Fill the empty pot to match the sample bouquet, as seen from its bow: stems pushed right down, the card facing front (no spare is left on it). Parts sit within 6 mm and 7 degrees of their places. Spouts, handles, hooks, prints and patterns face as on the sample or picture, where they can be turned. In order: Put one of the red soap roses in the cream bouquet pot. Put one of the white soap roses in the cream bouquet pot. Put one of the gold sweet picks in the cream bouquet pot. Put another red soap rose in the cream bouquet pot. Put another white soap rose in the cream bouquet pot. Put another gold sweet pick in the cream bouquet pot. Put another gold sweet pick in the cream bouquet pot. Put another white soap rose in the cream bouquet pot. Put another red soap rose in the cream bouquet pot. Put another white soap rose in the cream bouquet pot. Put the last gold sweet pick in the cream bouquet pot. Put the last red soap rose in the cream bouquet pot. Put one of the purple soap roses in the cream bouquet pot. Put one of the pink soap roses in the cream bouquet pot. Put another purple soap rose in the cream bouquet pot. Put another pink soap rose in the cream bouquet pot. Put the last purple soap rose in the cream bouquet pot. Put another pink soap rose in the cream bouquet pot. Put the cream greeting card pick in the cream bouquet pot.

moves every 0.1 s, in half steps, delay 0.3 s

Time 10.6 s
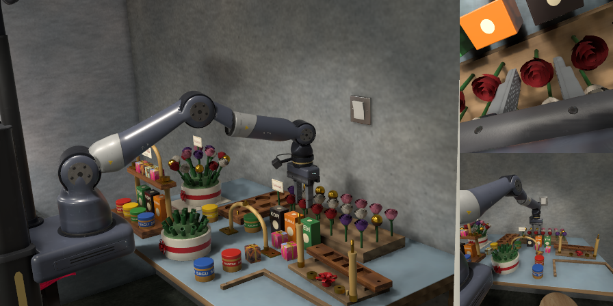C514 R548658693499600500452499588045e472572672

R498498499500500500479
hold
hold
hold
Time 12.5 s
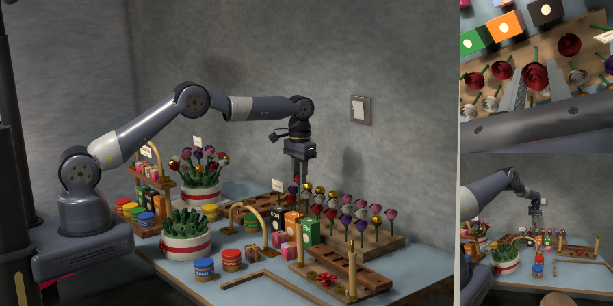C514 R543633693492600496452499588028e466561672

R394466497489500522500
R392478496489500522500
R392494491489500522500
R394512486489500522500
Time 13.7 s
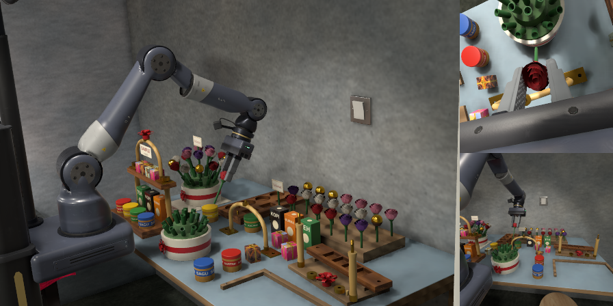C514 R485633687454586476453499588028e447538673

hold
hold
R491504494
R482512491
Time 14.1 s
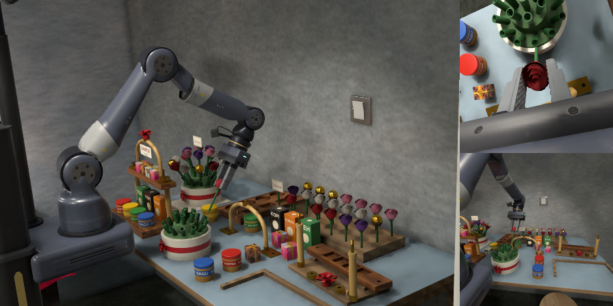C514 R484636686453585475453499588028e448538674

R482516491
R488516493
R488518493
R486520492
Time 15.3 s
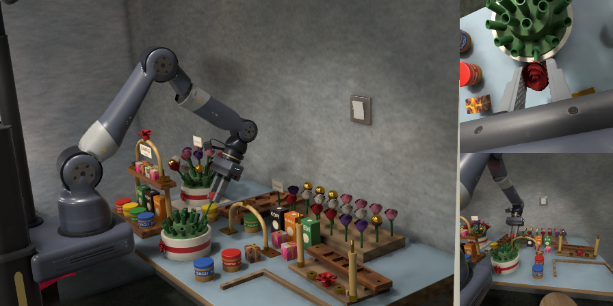C514 R478645683453585476453499588028e448538673

hold
R498500499
hold
R500496500
R503494499
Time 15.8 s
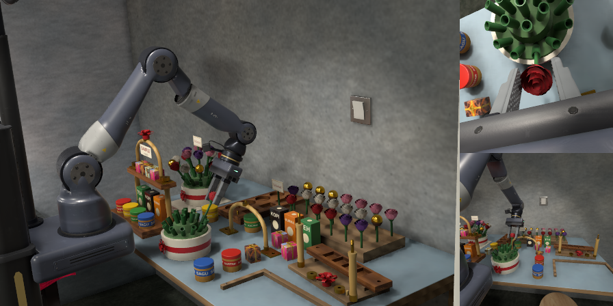C514 R477646682453585476453499588040e448539673

R507484503
R517472507
R537454515503500497500
R558448521506500491505
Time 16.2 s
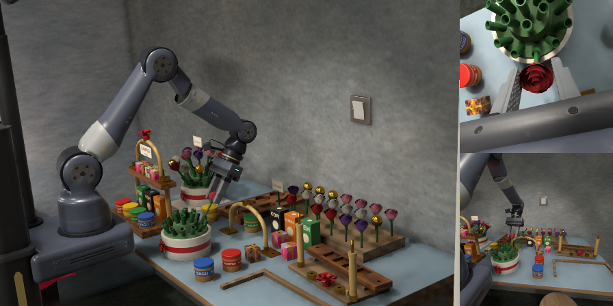C514 R478644683453585476453499588040e448538673

R581470524508500484500
R599500522511500477500
R609516519516500472500
R609522519516500470500
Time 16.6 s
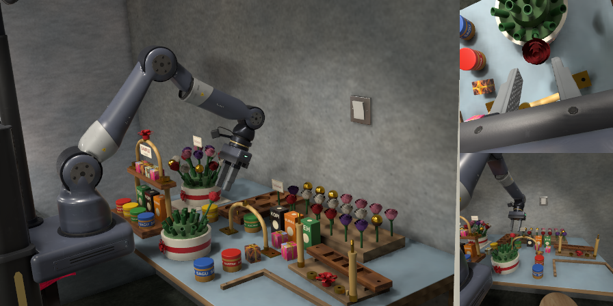C514 R488636686457588478453499588044e447538673

R608522521517500468500
R608522521518500464500
R607520519518500464500
R606520521518498466500
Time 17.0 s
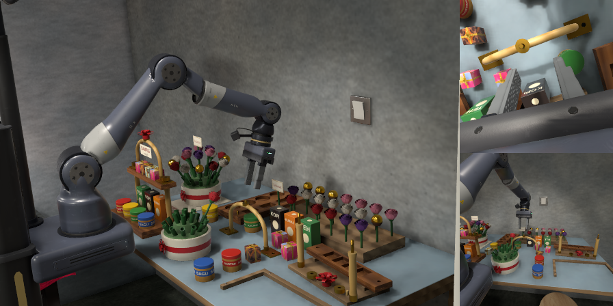C514 R511639691476596488452499588045e454544673

R608522521518500466500
R608522521517500468500
R600518518515500474500
R588516516511500478500
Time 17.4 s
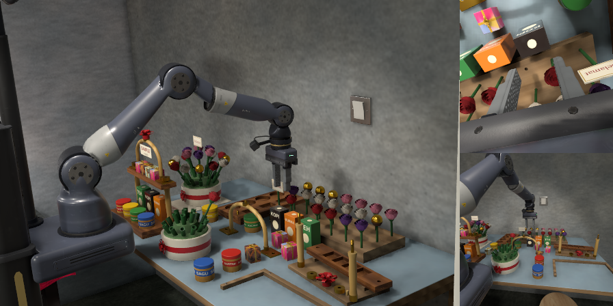C514 R535644696501600501452500588045e460551672

R565512511508500484500
R538508507504500489500
R516502502502500494500
R504500501
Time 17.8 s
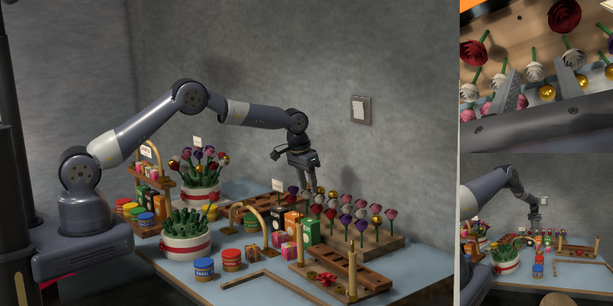C514 R557648700519598511452500588045e468565672

hold
hold
hold
hold
R497498501
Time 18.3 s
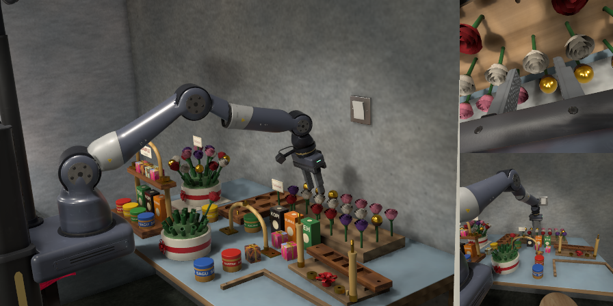C514 R559649700521597512452500588045e469567672

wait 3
R506516502500500504500
R512534503500500506500
R514544503
R509536504499500502500
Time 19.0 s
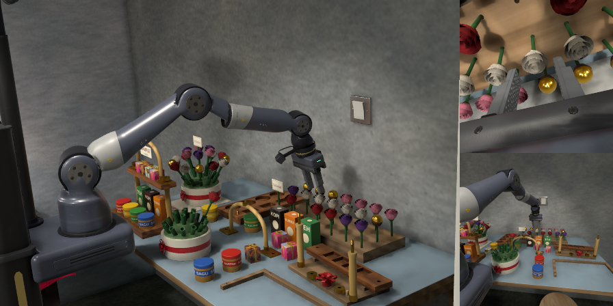C514 R560649701521597512452500588045e470569672

R503526503
R501516503
hold
hold
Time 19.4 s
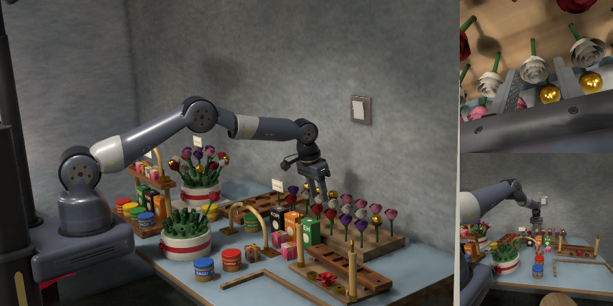C514 R562658702518598511452499588045e474579673

R498498499501500498479
hold
hold
hold
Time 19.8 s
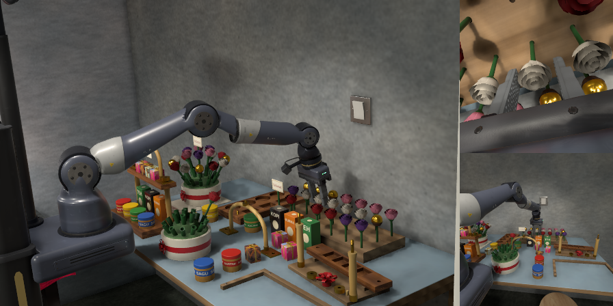C514 R563659702518598511452499588045e474579673

hold
hold
hold
R499484497500500500494
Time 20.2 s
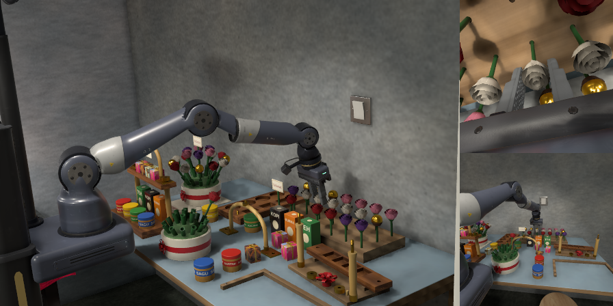C514 R563659702518598511452499588029e474579673

R498464499
R496434499499500502500
R491410501497498503500
R474402500494496504500
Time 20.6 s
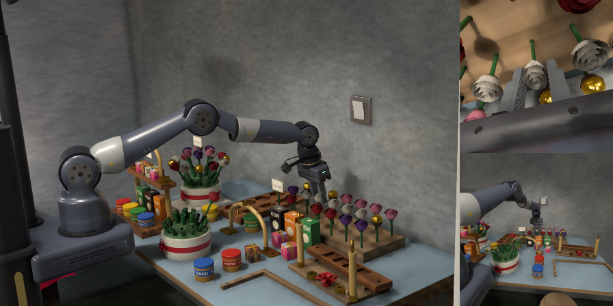C514 R563656702518598511452499588028e473577673

R452406502491496507500
R430420502490494509500
R413436507490494509500
R403450507487492510500
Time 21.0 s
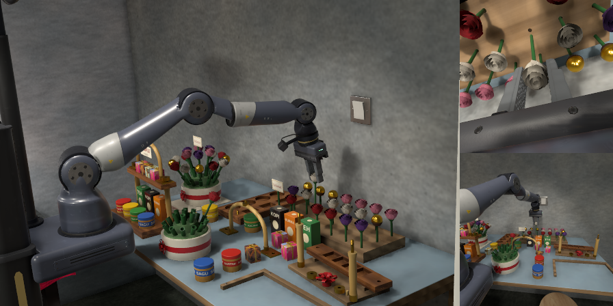C514 R559638702516598509450500587028e470570673

R398460507487492512500
R396470506487492512500
R392476507487492512500
R390480506487492512500
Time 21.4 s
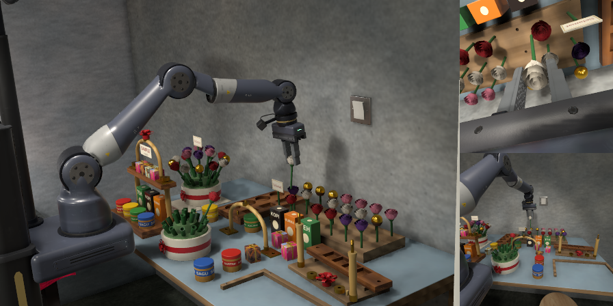C514 R540625704509600501445504584028e459551674

R390484506487490512500
R392490502485490511500
R389496499485492511500
R391508493487492512500
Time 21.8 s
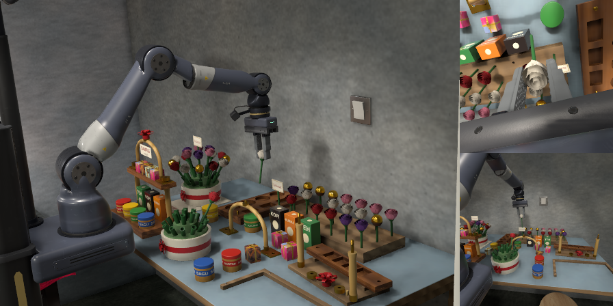C514 R517620705501600491440508580028e445537676

R395518488489494513500
R400532480489494511500
R410546473490494509500
R427558467491494507500
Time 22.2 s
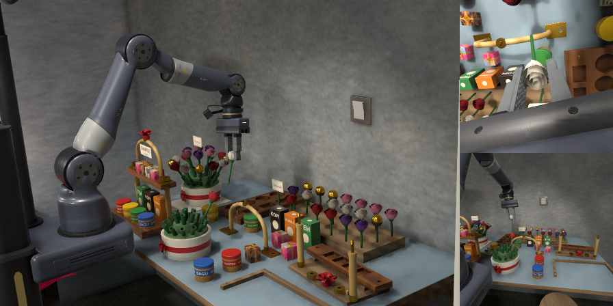C514 R490622705493598479434511574028e431527676

R451558467493496506500
R469544475496496505500
R483528483497498503500
R493512491
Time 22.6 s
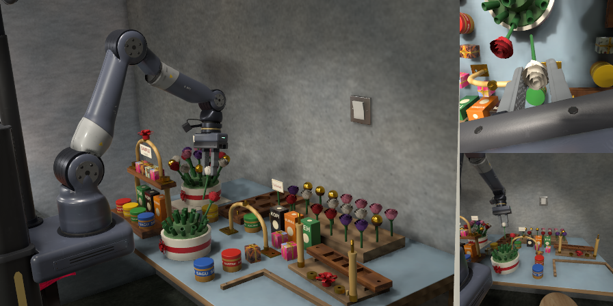C514 R475632699489596473430512571028e427525676

hold
R501498498
hold
hold
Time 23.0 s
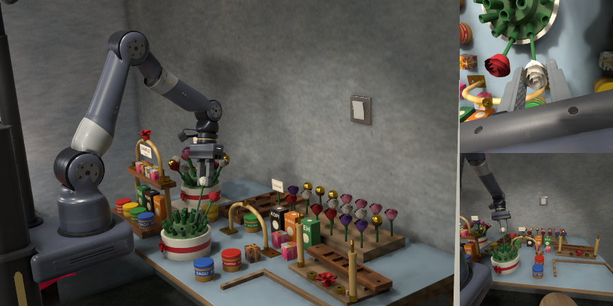C514 R472637696488595471429512569028e428526677

hold
R501500498
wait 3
R501504496502500501500
R504508495
R501512492
R495516491
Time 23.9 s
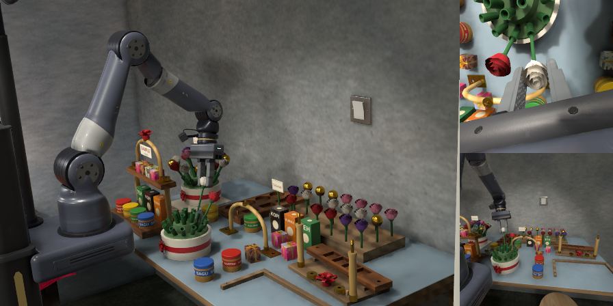C514 R472638696487595471429512570028e428526677

R492518488
R493520486
R491524484
R490526483
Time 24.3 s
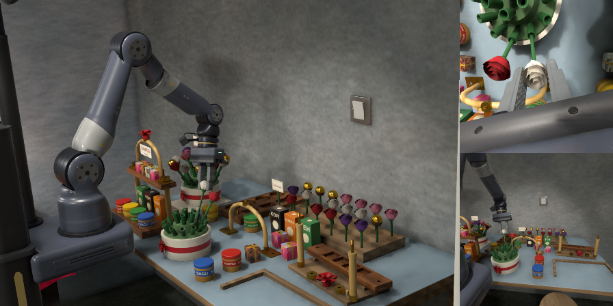C514 R472641695487595471429511570028e429527677

R491522486
R493518486
hold
R495510491499502502500
